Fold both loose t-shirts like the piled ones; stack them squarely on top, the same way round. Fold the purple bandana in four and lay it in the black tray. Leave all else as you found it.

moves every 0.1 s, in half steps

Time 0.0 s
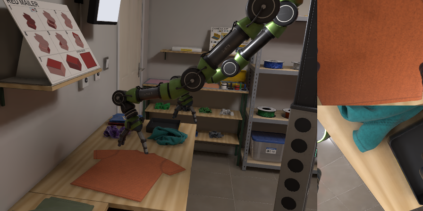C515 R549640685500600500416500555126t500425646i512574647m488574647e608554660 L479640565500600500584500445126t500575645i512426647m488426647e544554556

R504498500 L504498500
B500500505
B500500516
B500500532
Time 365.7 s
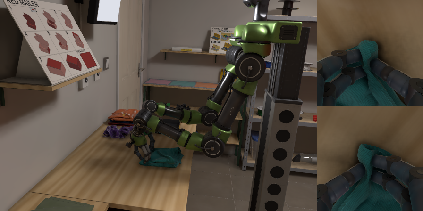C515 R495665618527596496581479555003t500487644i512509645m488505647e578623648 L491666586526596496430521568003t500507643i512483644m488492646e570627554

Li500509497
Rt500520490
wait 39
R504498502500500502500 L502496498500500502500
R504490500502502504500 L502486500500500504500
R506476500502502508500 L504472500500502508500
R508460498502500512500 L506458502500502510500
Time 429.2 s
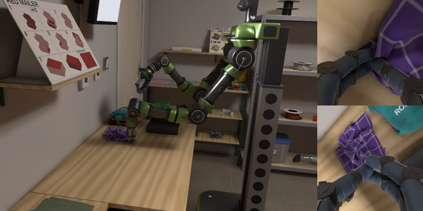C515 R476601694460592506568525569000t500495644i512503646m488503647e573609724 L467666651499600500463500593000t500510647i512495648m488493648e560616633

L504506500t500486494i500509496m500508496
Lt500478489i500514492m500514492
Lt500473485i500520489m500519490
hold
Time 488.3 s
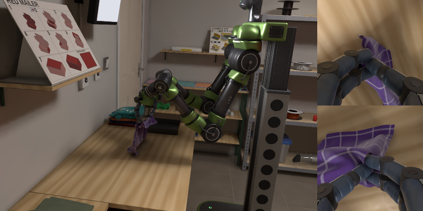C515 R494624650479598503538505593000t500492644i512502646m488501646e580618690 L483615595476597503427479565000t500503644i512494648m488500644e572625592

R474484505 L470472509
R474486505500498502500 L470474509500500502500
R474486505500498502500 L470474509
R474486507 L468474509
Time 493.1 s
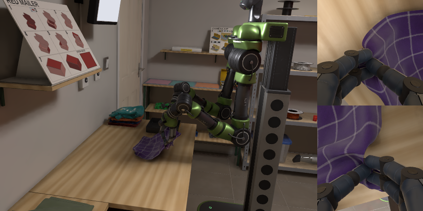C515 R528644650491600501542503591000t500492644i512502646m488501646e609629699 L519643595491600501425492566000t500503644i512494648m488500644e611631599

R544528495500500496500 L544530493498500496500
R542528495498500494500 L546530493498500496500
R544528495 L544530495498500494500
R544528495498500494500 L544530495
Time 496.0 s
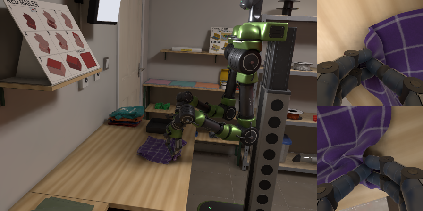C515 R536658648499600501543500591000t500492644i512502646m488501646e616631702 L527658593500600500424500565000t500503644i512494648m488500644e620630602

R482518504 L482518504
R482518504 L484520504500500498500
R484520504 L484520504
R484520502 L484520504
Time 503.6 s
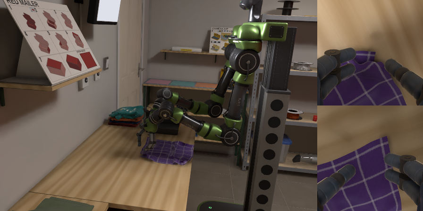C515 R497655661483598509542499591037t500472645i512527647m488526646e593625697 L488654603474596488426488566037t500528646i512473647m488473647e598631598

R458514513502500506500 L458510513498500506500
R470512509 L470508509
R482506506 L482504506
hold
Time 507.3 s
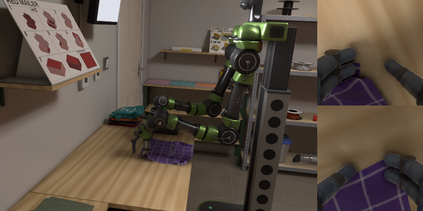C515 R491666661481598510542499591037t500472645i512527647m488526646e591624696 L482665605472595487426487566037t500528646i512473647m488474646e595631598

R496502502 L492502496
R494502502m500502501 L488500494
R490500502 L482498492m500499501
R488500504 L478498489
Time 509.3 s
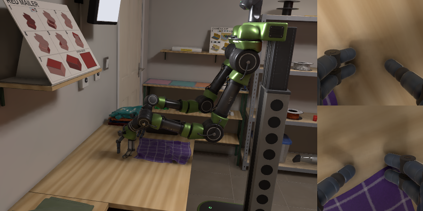C515 R476666663481598510542499591037t500472645i512527647m488526646e578618695 L462665601472595487426487566037t500528646i512473647m488474646e576626598

R474502507 L474494503
R476502505 L476496503
R480502505 L480496503
R484502504m500501501 L484496504
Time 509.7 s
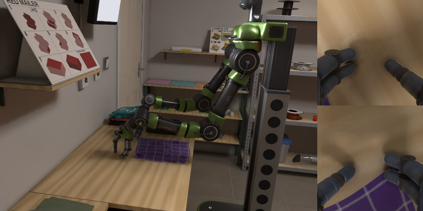C515 R472666664481598510542499591037t500472645i512527647m488525646e574615694 L457664602472595487426487566037t500528646i512473647m488473647e572625598

R490500504 L490496504
Rm500502501
L500500502
hold
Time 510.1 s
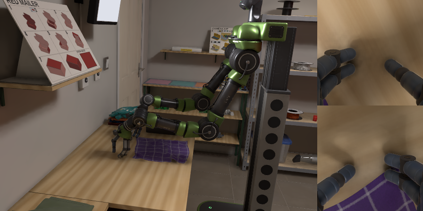C515 R471666664481598510542499591037t500472645i512527647m488526646e573615694 L456664602472595487426487566037t500528646i512473647m488473647e571624598

Rm500502501
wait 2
L504490500
L508478496
L516464494498498498500
Rm500503501 L526454491
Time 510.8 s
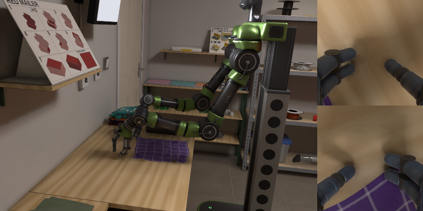C515 R471666664481598510542499591037t500472645i512527647m488526646e573615694 L457662601472595487426487566037t500528646i512473647m488473647e571624598

L544450487498500496500
L560454484
L575462482500502496500
L583470482500502496500
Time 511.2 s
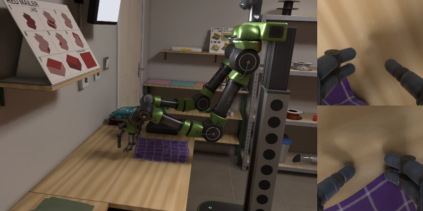C515 R471666664481598510542499591037t500472645i512527647m488526647e573615694 L465655599473595487426489566037t500528646i512473647m488473647e576626597

L587476482500504496500
L587480482500504496500
L589484482500504496500
L588486484498504496500
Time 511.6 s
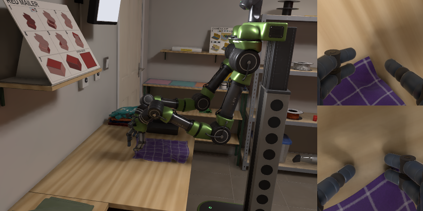C515 R471666664481598510542499591037t500472645i512527647m488526647e573615694 L478652596475596487427490568037t500528646i512473647m488473647e586629597

L590490484498504496500
L590492486498506496500
L590494486
Rm500504501 L590496486500504496500
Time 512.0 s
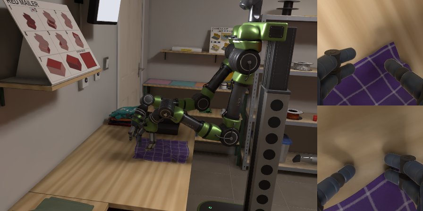C515 R471666664481598510542499591037t500472645i512527647m488526647e573615694 L492650593476596487429491570037t500528646i512473647m488473647e598631597

L590498488500504496500
L590500490498504496500
L592502492498506496500
L592504496498506496500
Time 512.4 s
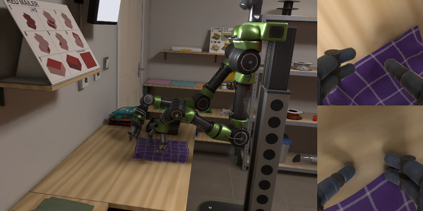C515 R471666664481598510542499591037t500472645i512527647m488526647e573614694 L506650591477597488431493572037t500528646i512473647m488473647e610631599

L592506498
L590510502498504496500
L590512504498504496500
L588514506498504496500
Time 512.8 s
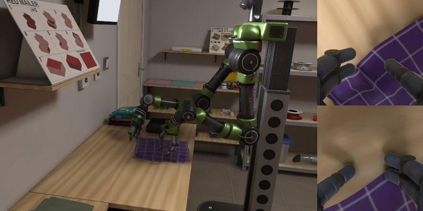C515 R471666664481598510542499591037t500472645i512527647m488527647e573614694 L520652591479597487432495574037t500528646i512473647m488473647e623630602

L580514506498504496500
L556510505
R502502500 L532506505
hold
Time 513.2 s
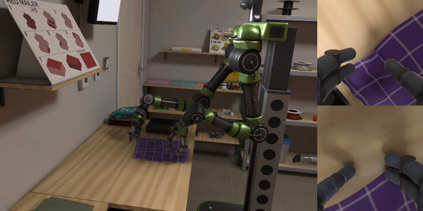C515 R471666664481598510542499591038t500472645i512527647m488527647e573614694 L530654592480597487434496575037t500528646i512473647m488473647e633627604

Rm500503501
hold
hold
R504496502t500505500i500495500m500495500
R506488502
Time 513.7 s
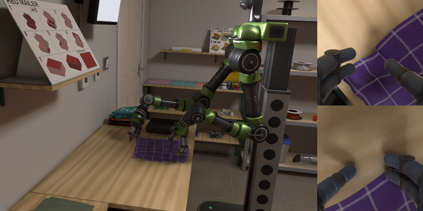C515 R471666664481598510542499591034t500474645i512524647m488526647e573614694 L531654592480597487434496575037t500528646i512473647m488473647e634627604

R508476500498496500500t500501500i500499500m500499500
R512464498498492498500t500505499i500496499m500495499 L502498500
R522458497496486494500t500510497i500492498m500491498
R532458495496480490500t500502500i500498500m500498500
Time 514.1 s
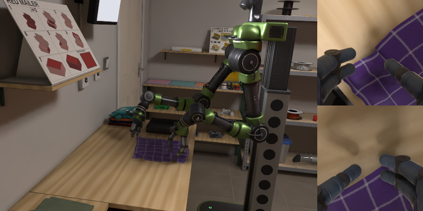C515 R473661664482598508538499593020t500482644i512519646m488519646e573615695 L531654592480597487434496575037t500528646i512473647m488473647e634627604

R538464493496476488500t500497502i500502501
R542472493496472484500t500495502
R544480493494472482500
R544484493494472482500
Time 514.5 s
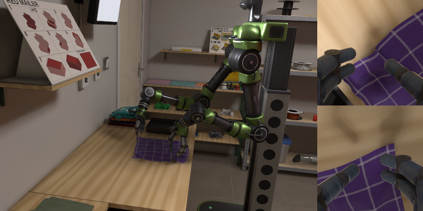C515 R478657662488599504525499597027t500477646i512522647m488521647e573615695 L531654592480597487434496575037t500528646i512473647m488473647e634627604

R542490493494474482500
R538492493494476484500
R530496495496482486500
R524498497496486488500
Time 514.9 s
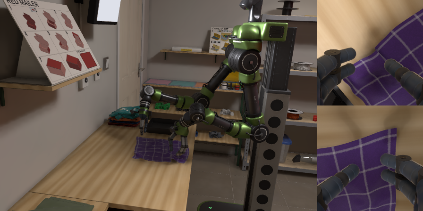C515 R485656661497600500512500599027t500477646i512522647m488521647e572614696 L531654592480597487434496575037t500528646i512473647m488473647e634627604

hold
R508498498
hold
hold
hold
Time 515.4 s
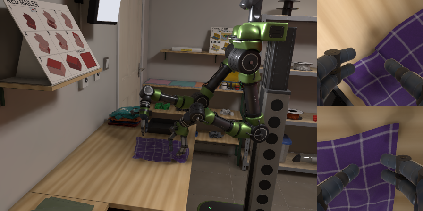C515 R486656661500600500509500600027t500477646i512522647m488521647e571614696 L531654592480597487434496575037t500528646i512473647m488473647e634627604

hold
R502498500
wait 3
L502498502 B500501500
hold
hold
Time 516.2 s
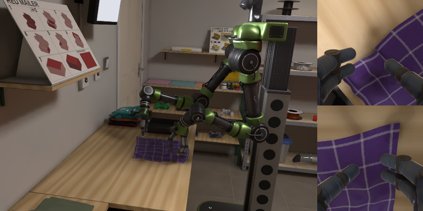C515 R486656660500600500509500600027t500477646i512522647m488521647e571614695 L531654592480597487434496575037t500528646i512473647m488473647e634627604

hold
hold
hold
hold
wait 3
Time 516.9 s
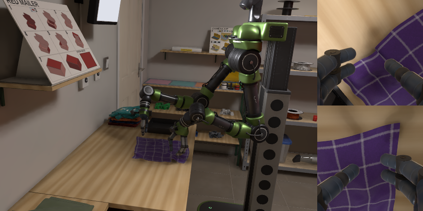C515 R486656660500600500509500600027t500477646i512522647m488521647e571614695 L531654592480597487434496575037t500528646i512473647m488473647e634627604

hold
L502500508498500494500
L504500516498500488500
L503500522498502484500
L501500522498500482500
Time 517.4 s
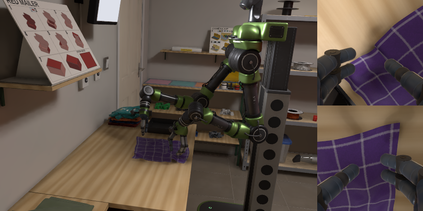C515 R486656660500600500509500600027t500477646i512522647m488521647e571614695 L531654594485598486434500575037t500528646i512473647m488473647e632628602

L502500516498500486500
hold
hold
hold
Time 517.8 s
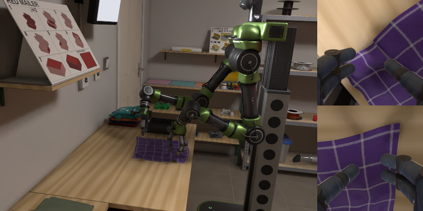C515 R486656660500600500509500600027t500477646i512522647m488521647e571614695 L531654596491599486434505575037t500528646i512473647m488473647e628629601

L504498502
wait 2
L502500504 B500501500
L502500508 B500503500
L502500512 B500505500
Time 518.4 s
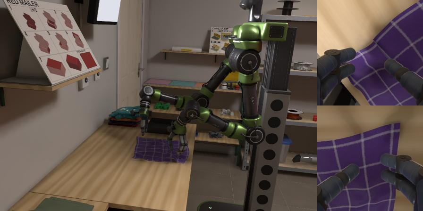C515 R486656660500600500509500600027t500477646i512522647m488521647e571614695 L531654596491599486434505575037t500528646i512473647m488473647e628629600

L504498516 B499507500
L503498520 B499509500
L505498524 B499510500
L505500530 B499511500
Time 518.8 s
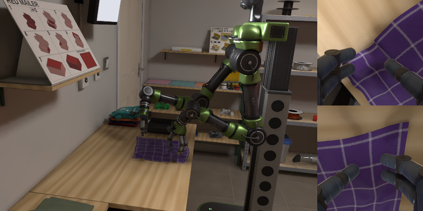C515 R486656656500600500509500600027t500477646i512522647m488521647e571614691 L531654595491599486434505575037t500528646i512473647m488473647e629629595

L505500534 B499513500
L505498538 B499514500
L505498540 B499515500
L505498542 B499516500
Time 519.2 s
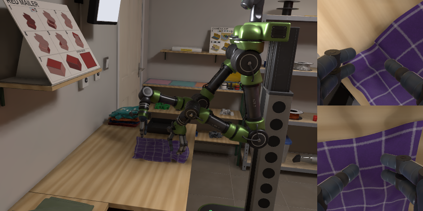C515 R485656650500600500509500600027t500477646i512522647m488521647e571614686 L531654595491599486434505575037t500528646i512473647m488473647e629628587

L507498544 B499516500
L507500544 B498516500
L507498546 B498516500
L507498546 B499516500
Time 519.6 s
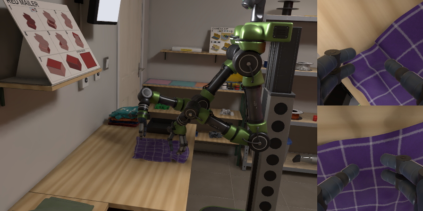C515 R485656643500600500509500600027t500477646i512522647m488521647e570614679 L531654595491599485434505575037t500528646i512473647m488473647e628628577

L505498544 B499515501
L503500540 B499514500
L505500538 B499513500
L505498536 B499512500
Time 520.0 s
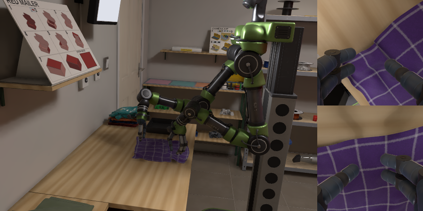C515 R484656637500600500509500600027t500477646i512522647m488521647e569614672 L531654595491599486434505575037t500528646i512473647m488473647e626629569

L505498532 B499511500
L505498528 B499509500
L505500522 B499507500
L504500518 B500505500
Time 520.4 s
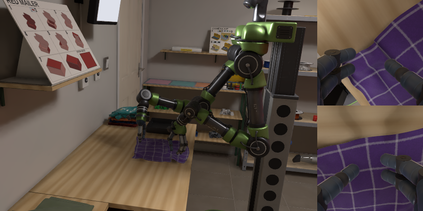C515 R484656633500600500509500600027t500477646i512522647m488521647e569614668 L531654596491599486434505575037t500528646i512473647m488473647e624629564

L504498512
L502498508
hold
hold
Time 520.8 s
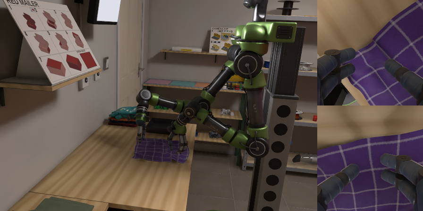C515 R484656633500600500509500600027t500477646i512522647m488521647e569614668 L531654597491599486434505575037t500528646i512473647m488473647e624629563

hold
hold
hold
hold
Re500494500 Le500494500
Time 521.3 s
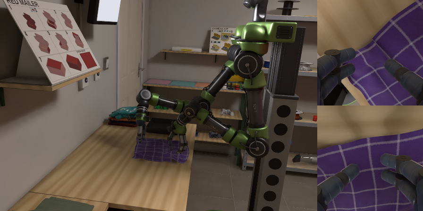C515 R484656633500600500509500600027t500477646i512522647m488521647e569614668 L531654597491599486434505575037t500528646i512473647m488473647e624629563

R502500500e500488500 L502500500e504486498
Re502480500 Le506476498
Re502472500 Le510468496
Re502466502 Le510460496
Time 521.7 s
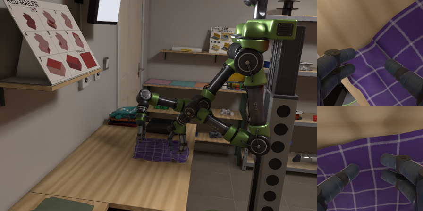C515 R484656633500600500509500600027t500477646i512522647m488521647e569611668 L531654597491599486434505575037t500528646i512473647m488473647e625626562

Re504458502 Le512454494
R502500502e504454502 Le512448494
Re502448502 Le512444494
Re502446500 L502500502e512442496
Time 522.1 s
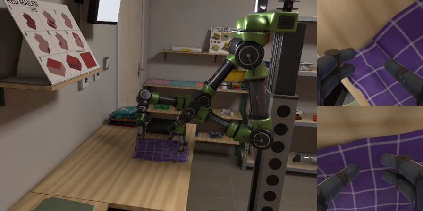C515 R484656633500600500509500600027t500477646i512522647m488521647e570604668 L531654597491599486434505575037t500528646i512473647m488473647e627618562

Re500444500 Le510440496
Re500442500 Le508440496
Re498440500 Le508440496
R502498500e496440500 Le506440498
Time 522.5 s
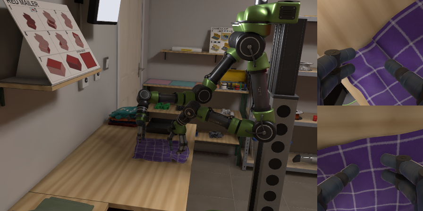C515 R484656633500600500509500600027t500477646i512522647m488521647e570596668 L531655597491599486434505575037t500528646i512473647m488473647e628609561

Re494440500 Le504442498
Re494444498 Le502448500
Re492450498 L502498500e502454500
R502496500e492458500 Le500462500
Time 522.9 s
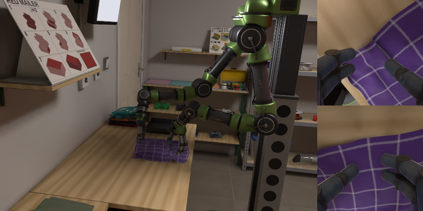C515 R484656633500600500509500600027t500477646i512522647m488521647e569587668 L531655597491599486434505575037t500528646i512473647m488473647e629600561

Re494466500 Le500470500
L502496500
hold
hold
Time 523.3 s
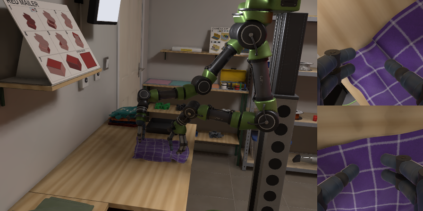C515 R484656633500600500509500600027t500477646i512522647m488521647e568582668 L531654597491599486434505575037t500528646i512473647m488473647e629597561

hold
R502498502 L504500502500502502500
R504502502500498500500 L508504504502504506500
R504506502500496500500 L512510508502508510500
R504510502500494500500 L516516510504510512500
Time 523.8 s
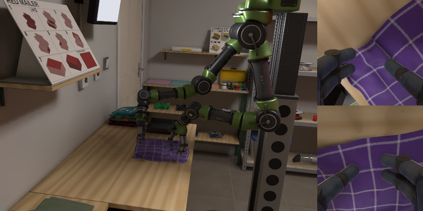C515 R484656633500600500508500600027t500477646i512522647m488521647e568582668 L532655597487598487436502576037t500528646i512473647m488473647e630596560

R502514502 L518522510504512512500
R502520502500496500500 L518526508504510512500
R502526502 L516530504
R502530502 L514532502
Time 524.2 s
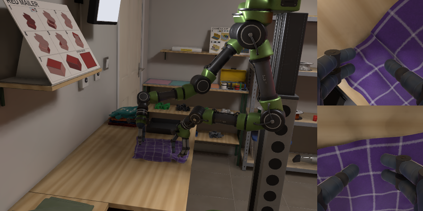C515 R484660633500600500506500600027t500477646i512522647m488521647e567581668 L534660598481598489440497580037t500528646i512473647m488473647e634595558

R502530502e482480496 L510528500500502502500
R502528502e482480496 L508526500
R502524500 L506520500
R502518500 L506514500
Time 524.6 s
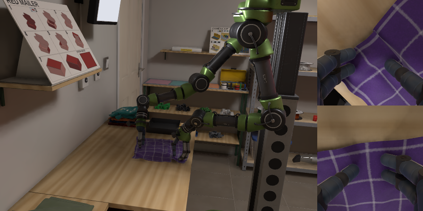C515 R484665633500600500506500600027t500477646i512522647m488521647e564579667 L535664598481598489440497580037t500528646i512473647m488473647e634594557

hold
hold
L502500500
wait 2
L502500502
R502502500 L502502500
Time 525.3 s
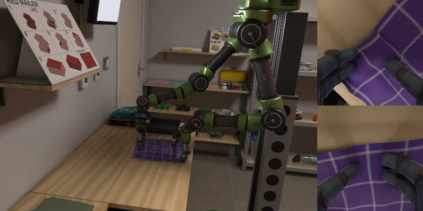C515 R484666633500600500505500600027t500477646i512522647m488521647e564578667 L535665598481598489440497580037t500528646i512473647m488473647e635594557

R502504500 L500504500
R502504500 L500504500
R502504500 L500504500
R502504502 L500504500
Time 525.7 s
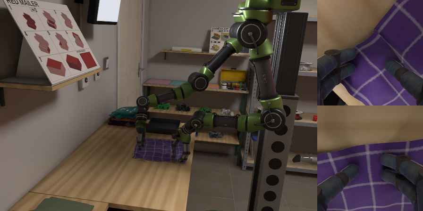C515 R484666633500600500506500600027t500477646i512522647m488521647e563577667 L535665598481598489440497580037t500528646i512473647m488473647e634594557

hold
R502506502
hold
hold
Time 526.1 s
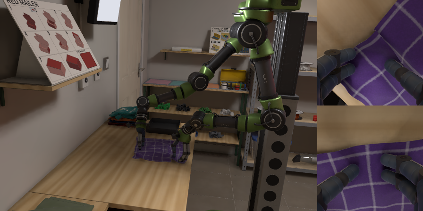C515 R484666633500600500506500600027t500477646i512522646m488521647e562577667 L535665598481598489440497580037t500528646i512473647m488473647e634594557

Rm500501500
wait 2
R504504502 L502502500m500501500
L504504500
R504502502 L508502498
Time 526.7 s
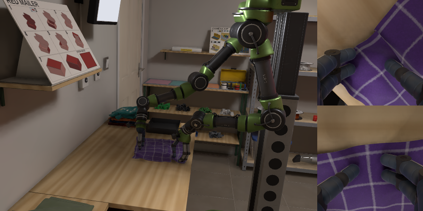C515 R484666633500600500506500600027t500477645i512522646m488522646e562577667 L535666598481598489440498580037t500528646i512473647m488474646e634594557

L510502496
Rt500499500 L514502494
L518504492
Rm500501501 L520504491m500497501
